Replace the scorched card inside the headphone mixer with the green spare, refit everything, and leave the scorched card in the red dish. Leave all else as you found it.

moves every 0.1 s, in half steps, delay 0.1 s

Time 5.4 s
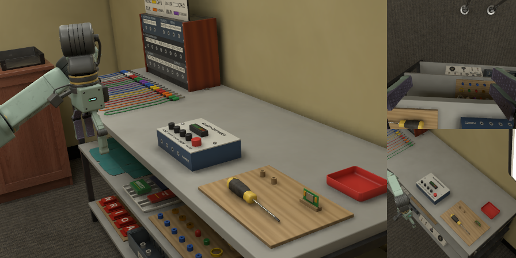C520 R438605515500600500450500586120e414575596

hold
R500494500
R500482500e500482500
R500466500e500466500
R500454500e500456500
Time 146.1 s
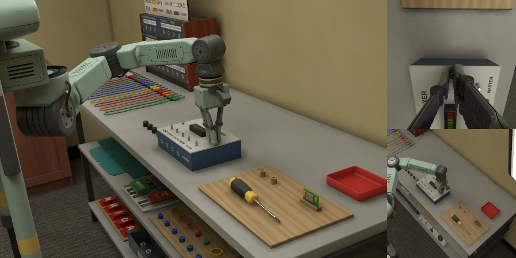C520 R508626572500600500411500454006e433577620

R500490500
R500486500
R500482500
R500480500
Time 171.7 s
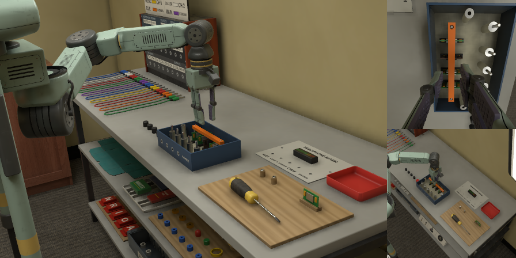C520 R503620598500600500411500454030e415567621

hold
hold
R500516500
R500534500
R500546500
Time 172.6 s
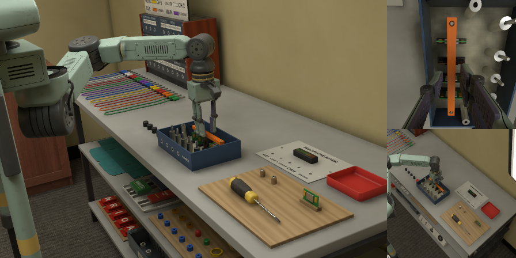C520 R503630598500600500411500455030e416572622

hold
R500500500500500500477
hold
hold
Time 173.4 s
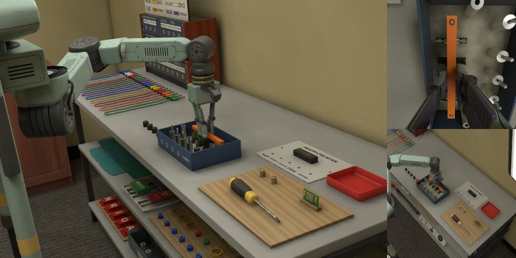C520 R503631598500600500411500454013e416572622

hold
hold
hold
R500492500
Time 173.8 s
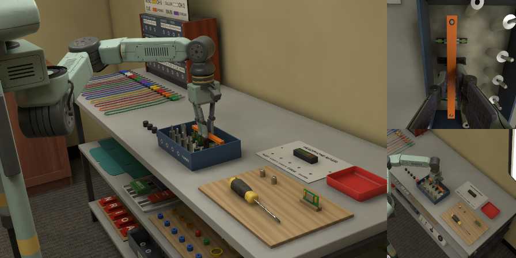C520 R503631598500600500411500454013e416572622

R500482500
R500480500
R500482500
R500480500
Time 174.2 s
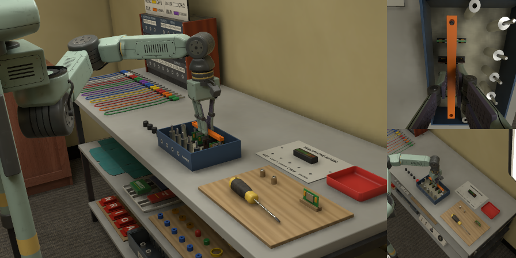C520 R503627598500600500411500454013e416570622

R500476500
R500484500
R500494500
hold
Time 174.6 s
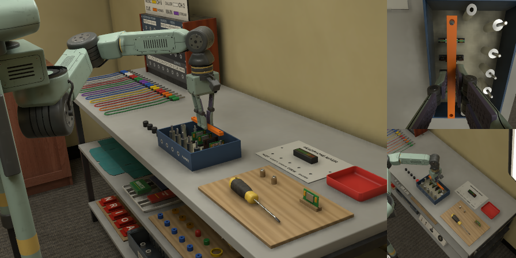C520 R503624598500600500411500454013e416568621

hold
R516496508
R535492518
R558486529
R575488538
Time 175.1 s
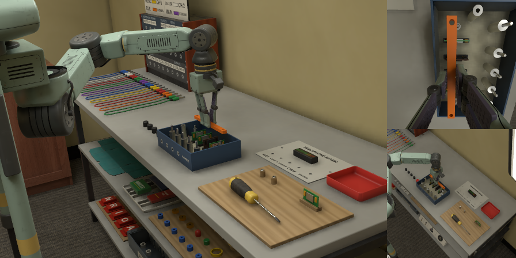C520 R508623601500600500411500455013e422568620

R572516536
R563548532
R535572518
R512576505
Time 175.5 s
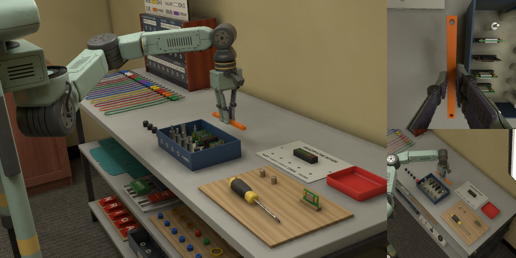C520 R521626608499600499411499455013e432571619

R500560500
R498540500
R498524500
R500516500
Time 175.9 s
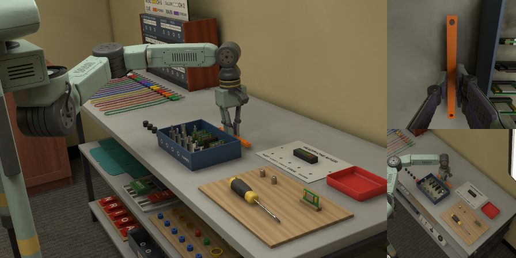C520 R523640609500600500411500455013e433578620

R500510500
hold
hold
hold
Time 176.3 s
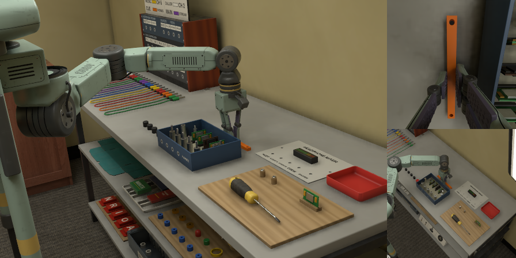C520 R523642609500600500411500454013e433578620

R500500500500500500517
hold
hold
hold
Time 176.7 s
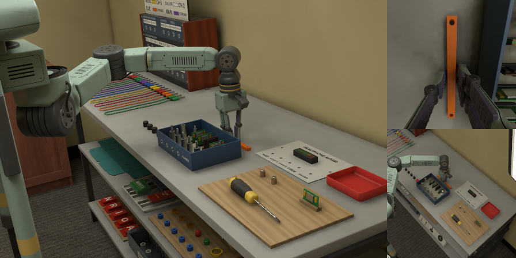C520 R523642609500600500411500454028e433578620

hold
hold
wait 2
R500482500
R500460500
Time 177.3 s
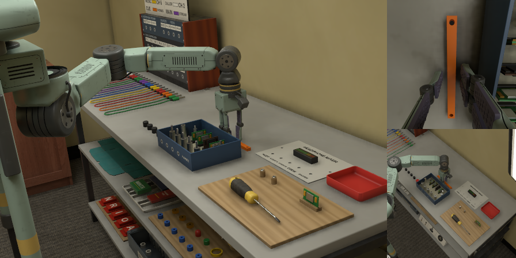C520 R523642609500600500411500454030e433578620

R500434500
R500422498500502500493
R495430495500514500500
R487452491500530500500
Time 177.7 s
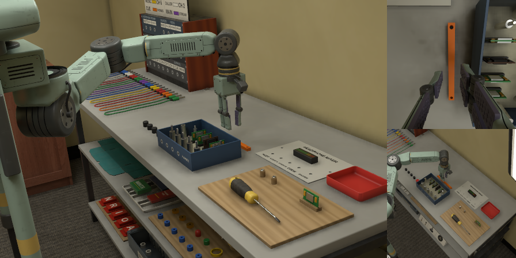C520 R523627608500600500410500456029e433572619

R482474486500546500500
R477492481500560500500
R472502478500572502500
R470504476500578502500
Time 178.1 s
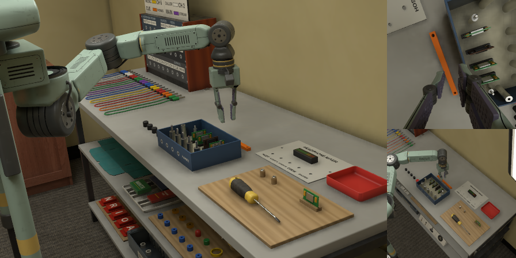C520 R517623604500600501400500500023e429570620

R469506472498580500500
R469506474498578500500
R469506474500580500500
R470506476500578500500
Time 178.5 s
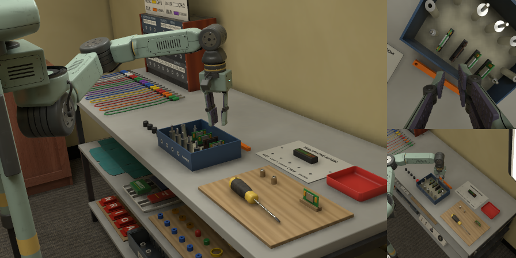C520 R512623599500600500413500550023e425573621

R472506478499572502500
R477504481499558502500
R484502485500542500500
R490502492500528500500
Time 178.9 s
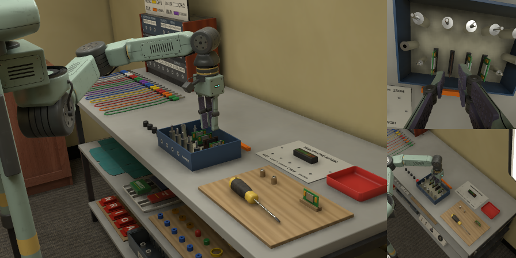C520 R506625595500600500449500586023e421576622

R495502497
hold
R500500500500500500500
hold
R500502500
R500516500
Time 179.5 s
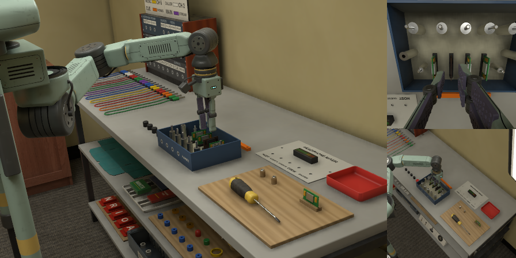C520 R505625594500600500455500589023e420576622

R500532500
R500540498
R500540498
R500532500
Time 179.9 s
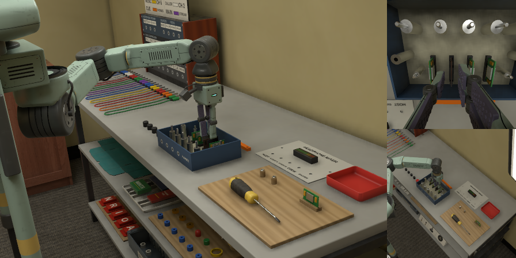C520 R505633594500600500455500589023e420580623

R500520500
hold
R500502500
R500500502500500500477
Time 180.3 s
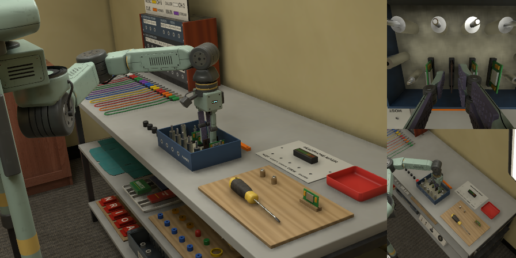C520 R505635594500600500455500589023e420581623

hold
R500500500
hold
hold
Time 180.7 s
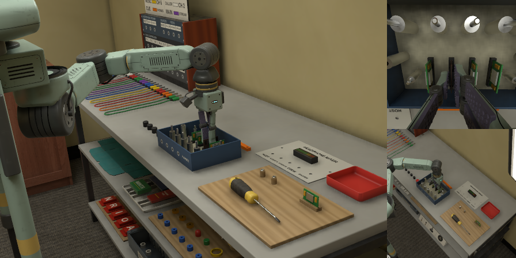C520 R505635594500600500455500589008e420582623

hold
hold
hold
hold
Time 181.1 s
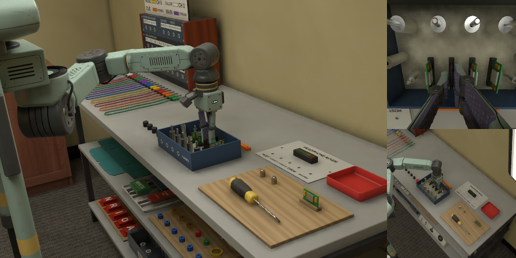C520 R505635594500600500455500589007e420582623

hold
R500492500
R500486500
R500476500
R500478500
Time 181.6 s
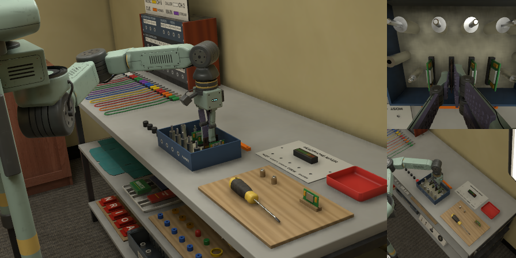C520 R505633594500600500455500589007e420580623

R500476500
R500472500
R500480500
hold
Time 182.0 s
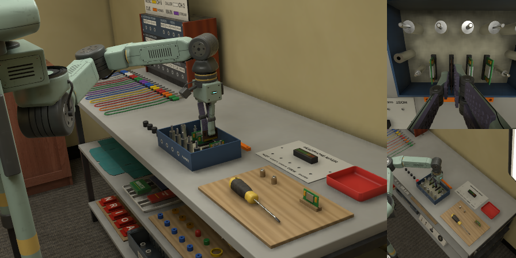C520 R505628594500600500454500589007e420578623

hold
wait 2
R501482498
R505462495500498498500
R522448478499490496500
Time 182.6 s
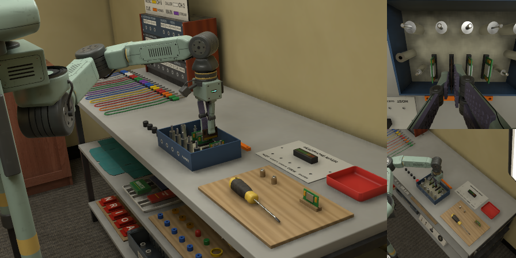C520 R506625594500600500454500589007e421576622

R540448462496478493500
R561466444495468487500
R573490433494462483500
R578506428496460482500
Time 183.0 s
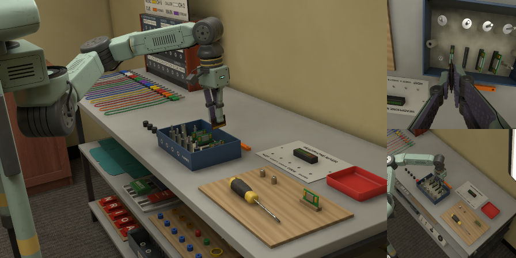C520 R515616585508600498439506579007e430572619

R579510426495458481500
R579510426493460481500
R578508428493460481500
R579510428493458481500
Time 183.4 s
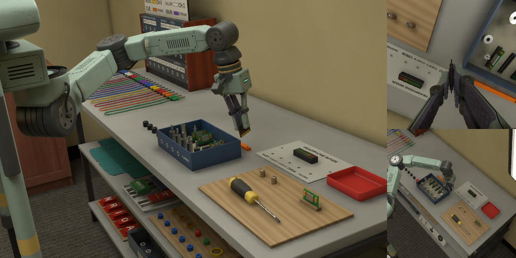C520 R532618569520598499420518557007e444571614

R579510428493458481500e567504463
R578508428495460481500e568506459
R578510428495460481500e569502453
R578510428495458481500
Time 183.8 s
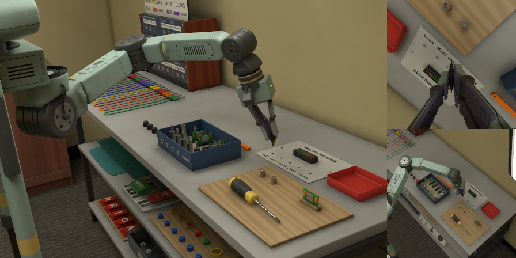C520 R548620555531595502410529533007e456571607

R578510430493458481500
R578508430493460481500
R579508428495460481500
R578508428495460481500
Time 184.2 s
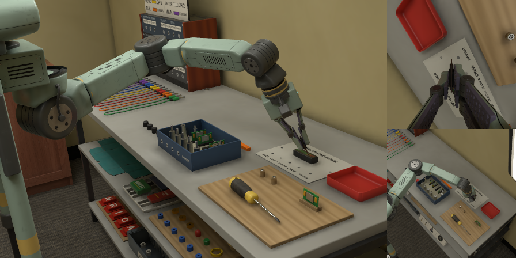C520 R567622538543590511410543500007e475571590

R576508431495460481500
R573508433496460482500
R568508439496464482500
R551506453497474486500
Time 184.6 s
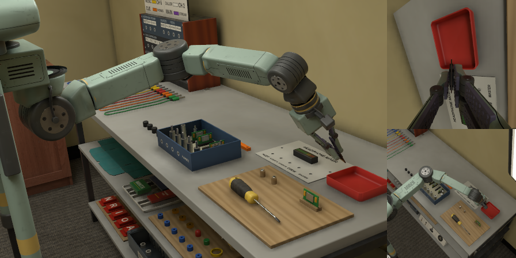C520 R583624523549585522420553472007e488573569

R534504469498482490500
R518502488
hold
hold
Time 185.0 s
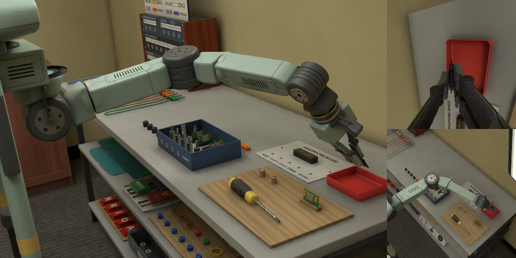C520 R589624517551582526427557463007e491574562

R498500500500500500500
hold
R500504500
R502516501
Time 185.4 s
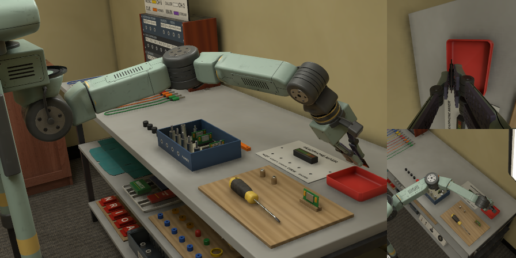C520 R589624517551582526427557463007e491574562

R505530503
R505542503
R504546501
R502538500
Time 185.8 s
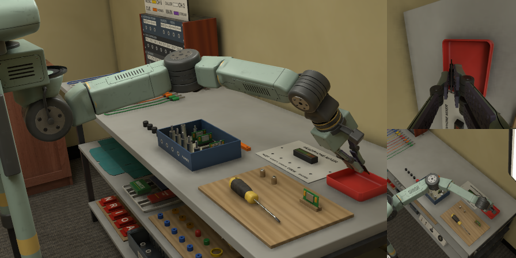C520 R590631518551582526427557463007e492578562

R502526500
R500518500
R500516500
hold
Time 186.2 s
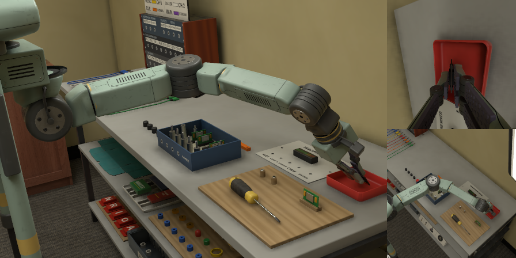C520 R590637518551582526427557463007e492580562

hold
hold
R500500500500500500511
hold
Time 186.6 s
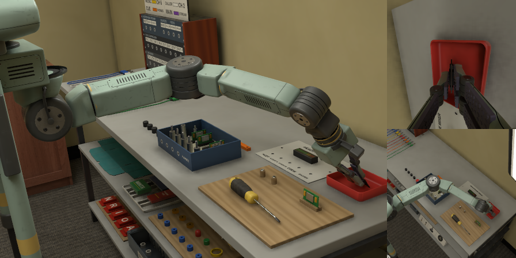C520 R590638518551582526427557463007e492580562

hold
hold
hold
hold
R491486496
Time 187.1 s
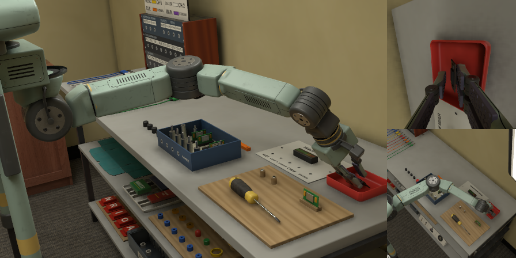C520 R590638518551582526427557463018e492580562

R482472492
R474462488
R470460485499500502506
R459466475493500514500
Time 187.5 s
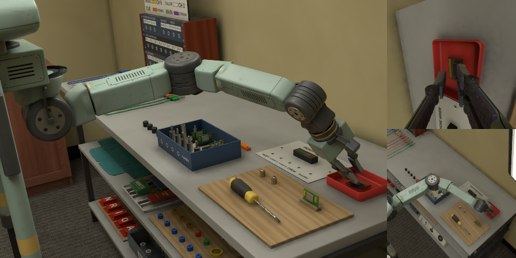C520 R586632516551582526427557463018e491576564

R447478465488498526500
R433488452481500540500
R421494445477500549500
R422496447477500549500e511520477
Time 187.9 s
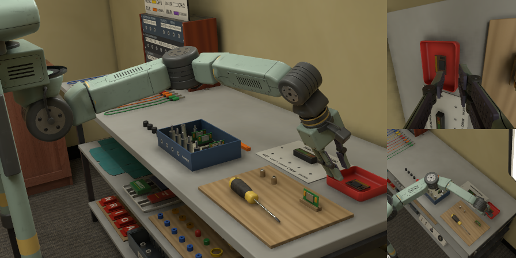C520 R573627507532594516417535458024e491575562

R428496449478500546500
R448500461482500535500
R465500475489500523500
R481500488495500512500
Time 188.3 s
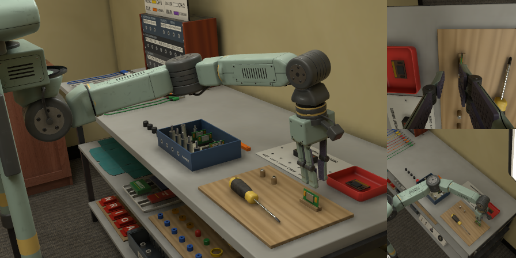C520 R561626499506600503411506455024e493578559

hold
hold
hold
hold
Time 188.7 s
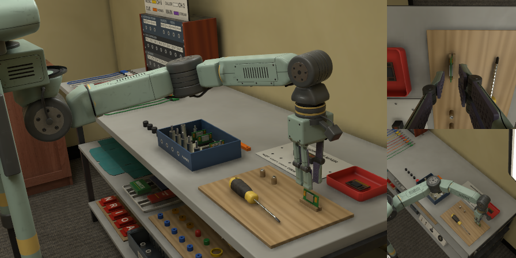C520 R559626497500600500411500455024e493578558

hold
R500502500
hold
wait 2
R500514500
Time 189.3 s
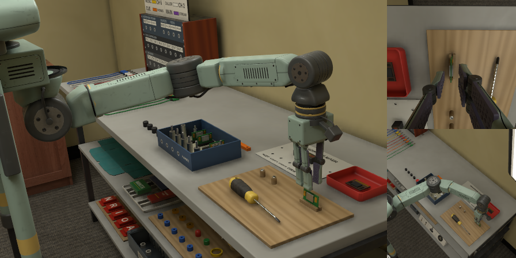C520 R559627497500600500411501455024e493579558

R500526498500500502500
R500534498
R500532498
R498526500
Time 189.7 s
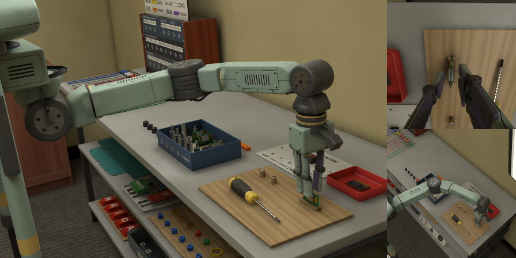C520 R559633497500600500411500455024e494582558

R499516502
R500508500
hold
hold
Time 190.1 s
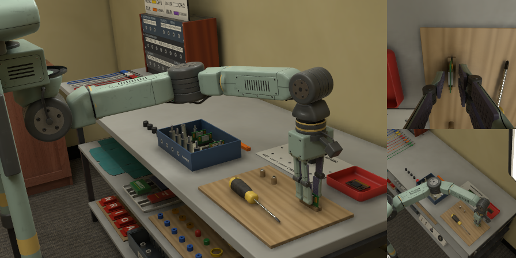C520 R558635497500600500411500455024e493583558

R500500500500500500476
hold
hold
hold
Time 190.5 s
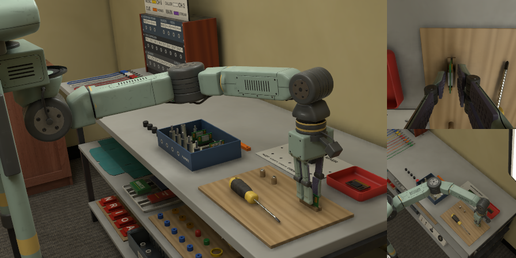C520 R558635497500600500411500455017e493583558

hold
hold
hold
hold
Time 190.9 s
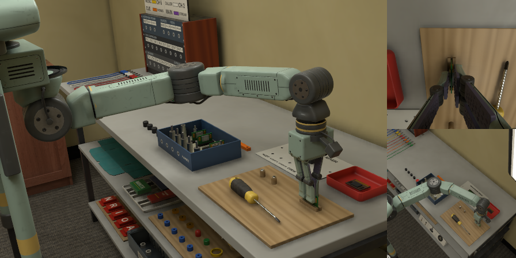C520 R558635497500600500411500455007e493583559

hold
hold
R500492500
R500484500
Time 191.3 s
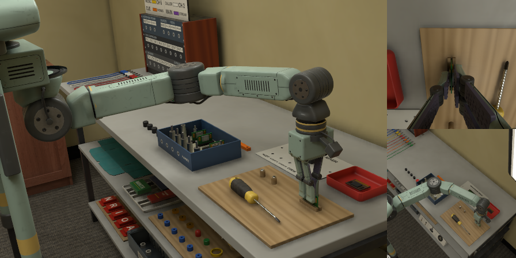C520 R558635497500600500411500455007e493582558

R500482500
R500482500
R500480500
R500478500
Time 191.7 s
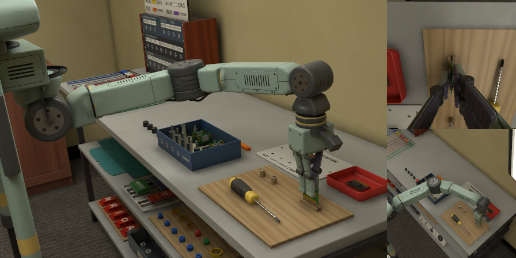C520 R558631497500600500411500455007e493581558

R500484500
hold
hold
hold
R492498516500508500500
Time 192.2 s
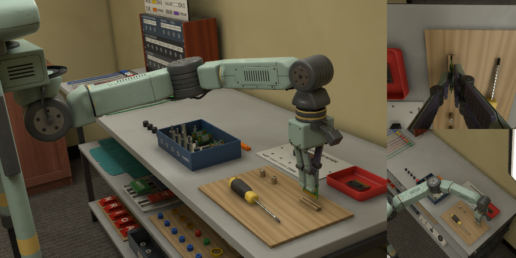C520 R558629497500600500411500455007e493579558

R482496535500516500500
R471492558498526500500
R460490573498534500500
R454490583500538502500
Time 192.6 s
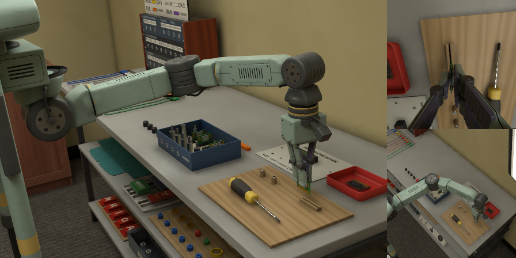C520 R554627506500600500405500468007e489579571

R451490590500542502500
R452488592500542502500
R452488592500542502500e446490576
R450488592500542502500e436478577
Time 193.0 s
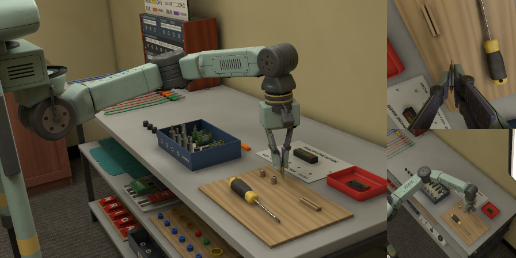C520 R544625522501600500400501494007e481579585

R450488594500542502500e435482571
R452488592500542502500
R452488592500544502500
R452488592500542502500e425476555
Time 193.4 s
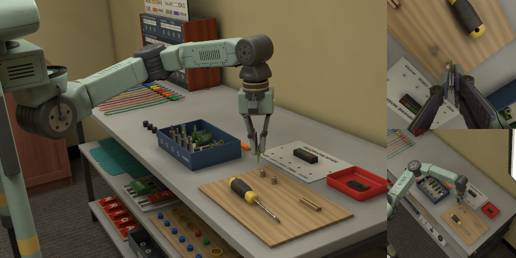C520 R532622545501600500405501530007e462577604

R452488592500542502500e420474552
R452488592500542502500
R453490589500542500500
R452488592500542500500e414482537
